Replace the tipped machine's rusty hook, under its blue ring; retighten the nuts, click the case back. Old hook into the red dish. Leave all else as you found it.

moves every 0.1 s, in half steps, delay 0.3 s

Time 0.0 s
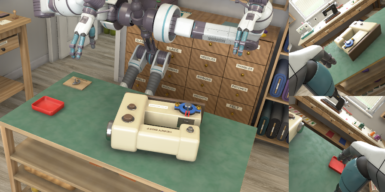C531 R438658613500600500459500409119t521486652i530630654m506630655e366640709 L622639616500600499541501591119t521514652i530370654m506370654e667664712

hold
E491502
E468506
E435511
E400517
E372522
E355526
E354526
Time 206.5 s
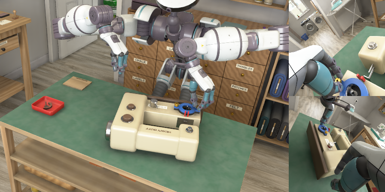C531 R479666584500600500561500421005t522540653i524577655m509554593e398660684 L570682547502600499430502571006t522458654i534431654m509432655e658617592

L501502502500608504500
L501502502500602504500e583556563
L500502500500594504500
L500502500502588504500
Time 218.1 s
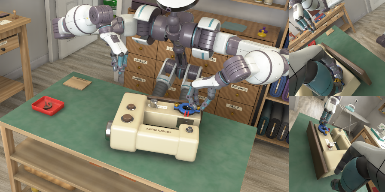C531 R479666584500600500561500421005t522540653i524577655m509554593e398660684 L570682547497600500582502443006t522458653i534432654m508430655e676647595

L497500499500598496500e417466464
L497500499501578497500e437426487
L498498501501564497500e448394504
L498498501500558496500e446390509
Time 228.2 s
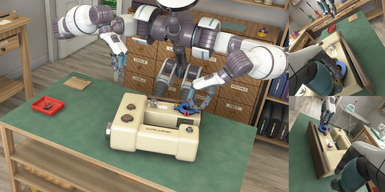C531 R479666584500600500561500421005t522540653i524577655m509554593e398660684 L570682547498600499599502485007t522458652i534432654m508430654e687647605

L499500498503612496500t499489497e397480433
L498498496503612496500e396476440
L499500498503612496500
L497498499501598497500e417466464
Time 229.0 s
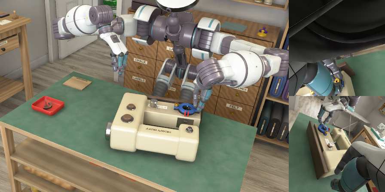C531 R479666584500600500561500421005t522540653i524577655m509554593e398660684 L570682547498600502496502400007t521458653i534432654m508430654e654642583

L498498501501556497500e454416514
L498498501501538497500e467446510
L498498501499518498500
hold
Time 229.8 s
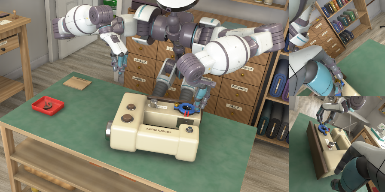C531 R479666584500600500561500421005t522540653i524577655m509554593e398660684 L570682546501600502446502416007t520459653i533433654m508430654e641615585

Lt500497499i499502499m500502499
L500496500t499500500i500500499m500500499
Lt500501500
Li500499500m500499500
Lt500501500m500499500
L500498500500498500500t500502500i500498500m500498500
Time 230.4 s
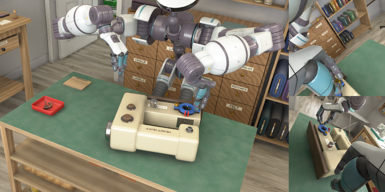C531 R479666584500600500561500421005t522540653i524577655m509554593e398660684 L570682547501600502446502416009t520460653i534432654m508430654e641615585

L500498500500482500500t500505500i500492500m500492500e510514497
L500498500500460500500t501506500i500488500m500490500e521526496
L502500499500430500500t501504500i500491500m500493500e541546497
L502502499500406500500t501501500e565558505
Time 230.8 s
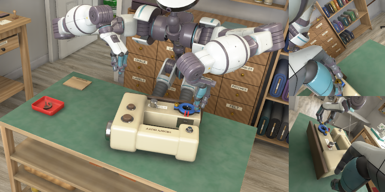C531 R479666584500600500561500421005t522540653i524577655m509554593e398660684 L570682547501600502447502415013t520462653i534429654m508427654e641615585

L502502499501392502500e582566512
L503502501501388502500t500499500m501500500e597574523
L503500501501386502500e604578533
L503500501499386503500e607572544
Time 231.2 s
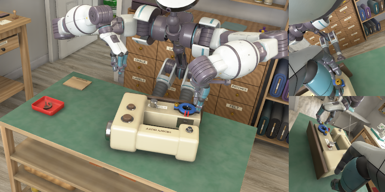C531 R479666584500600500561500421005t522540653i524577655m509554593e398660684 L569682547501600501495501400027t521466653i534419654m508419654e648623585

L503500501500386504500e609564557
L503498501500388504500
L503498501499390503500
L501498502497394504500
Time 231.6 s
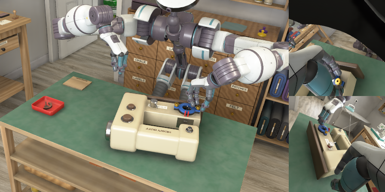C531 R479666584500600500561500421005t522540653i524577655m509554593e398660684 L570682546501600501567500426026t521466653i534419654m509419654e666636590

L501500502497400504500e571512565
L501500502497410504500
L500498500497416504500
L498500501496416502500e529526526
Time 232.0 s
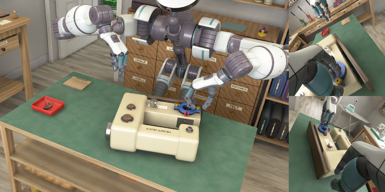C531 R479666584500600500561500421005t522540653i524577655m509554593e398660684 L570682547500600501600500491026t521465653i534419654m509419654e684643602

L498500501496416502500
L501500502498416501500e505524502
L500498500497416499500e494520488
L498500501497414499500
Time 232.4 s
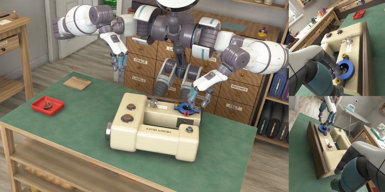C531 R479666584500600500561500421005t522540653i524577655m509554593e398660684 L570681547499600500588501548026t521465653i534419654m509419654e692645610

L496500500496410497500
L498500501496404497500
L497500499498398496500
L497500499498392496500
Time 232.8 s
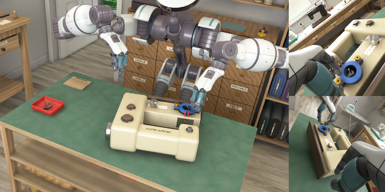C531 R479666584500600500561500421005t522540653i524577655m509554593e398660684 L570682547498600499546501589026t521465653i534419654m509419654e691649609

L497500499498388496500e395458425
L496500502500386496500e390444432
L496498502500394496500e395416452
L497496499499412494500e409396474
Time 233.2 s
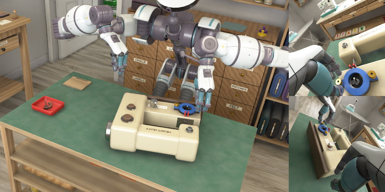C531 R479666584500600500561500421005t522540653i524577655m509554593e398660684 L570682546499600499477501597026t521465653i534419654m509419654e679644598

L502496499499424494500e422390492
L502496499500426496500e426396499
L502498499501412497500e418402501
L499498498501404497500e415416500
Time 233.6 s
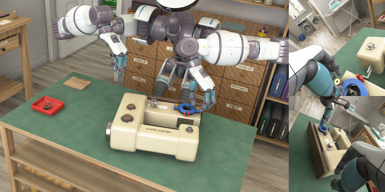C531 R479666584500600500561500421005t522540653i524577655m509554593e398660684 L570682546500600498421501562026t521465653i534419654m509419654e661630589

L499500498503416496500e430442499
L500500500503440496500
L503500501501466497500e475484499
L502500499500484500500
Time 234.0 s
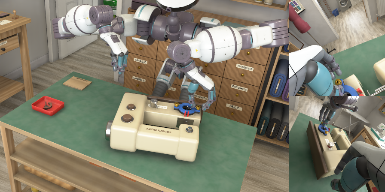C531 R479666584500600500561500421005t522540653i524577655m509554593e398660684 L570682546501600499400501506026t521465653i534419654m509419654e646611589

L500498500500494500500
L500500500
hold
hold
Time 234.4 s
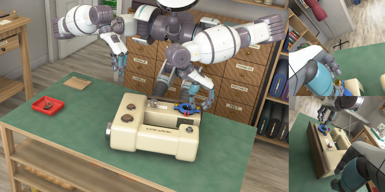C531 R479666584500600500561500421005t522540653i524577655m509554593e398660684 L570682546502600500401502484026t521465653i534419654m509419654e640607589

Li500499500
L500502500t500497500i500503500m500503500
Lt500496500i500504500m500505500
Lt500496500
L500502500t500496500i500504500m500505500
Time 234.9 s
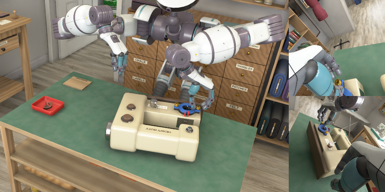C531 R479666584500600500561500421005t522540653i524577655m509554593e398660684 L570682546502600500401502484026t521465653i534419654m509419654e640607589

Lt500496500i500504500m500505500
Li500504500m500505500
Lt500502500i500504500m500505500
Li500504500m499500500
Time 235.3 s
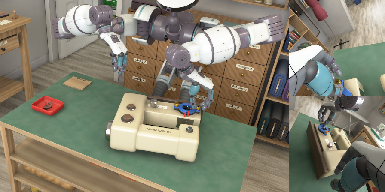C531 R479666584500600500561500421005t522540653i524577655m509554593e398660684 L570682546502600500401502484017t521461653i534423654m509424654e640607589

Li500504500
Li500505500
Li500505500
L500500500500504500500i500505500
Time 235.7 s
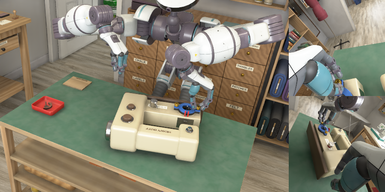C531 R479666584500600500561500421005t522540653i524577655m509554593e398660684 L570682546502600500401502484013t521462653i534428654m509428655e640607589

L500500500500522500500t501493499i499502499m500503499
L498500501500546500500t501487497i498504498m500506498
L499500503500576500500t501483496i498506497m500509497
L501498502500598500500t501483495i498508497m500509496e570532514
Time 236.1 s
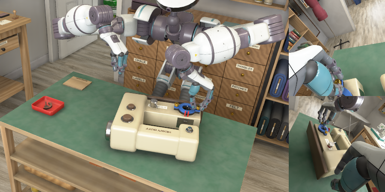C531 R479666584500600500561500421005t522540653i524577655m509554593e398660684 L570682546502600500401502485012t521462653i534433655m508427655e640607589

L501498502501610502500e597562514
L504500503501612502500t499484495i498509497m499510496e609584517
L504500503499612503500i498508497e618598525
L504500503499612503500e620614534
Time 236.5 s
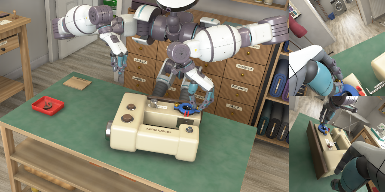C531 R479666584500600500561500421005t522540653i524577655m509554593e398660684 L569682546502600500405502531007t523458653i534434654m509428655e647610591

L505500502499612503500
L507500501499612503500
L507498501499610503500
L507500501500606504500
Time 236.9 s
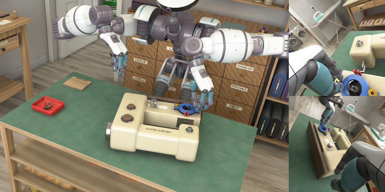C531 R479666584500600500561500421005t522540653i524577655m509554593e398660684 L569682546502600499453501588006t523458653i533434654m508429655e668628594

L506500499500598504500
L507500496500592504500e549534545
L507500496500588504500t497484495e531522531
L507500496502584504500e517518516
